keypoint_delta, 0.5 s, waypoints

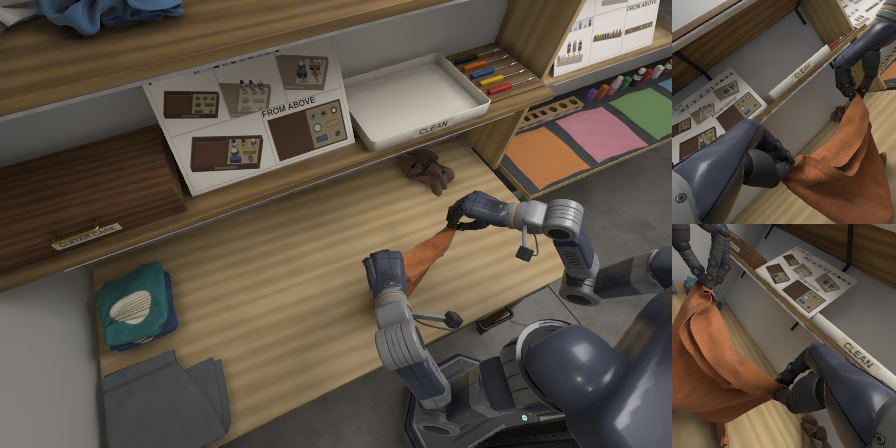R 284 757 496, -37 90 22, -78 -43 45, 0, tips 16 36 125, 22 51 126, 8 51 127, -12 47 122, -28 48 109. L 104 722 358, -2 87 49, 3 49 -87, 0, tips 12 -42 124, 22 -48 125, 1 -50 127, -13 -47 121, -28 -49 109. Base. Camera 1063, -1 84 55, 100 1 0

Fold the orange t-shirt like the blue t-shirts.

R531416492470475541477468543t504541478i496476488m497487493r500500500l500500500 L500433513493476541492470537t508465480i496521489m504513492r500500500 B500500500
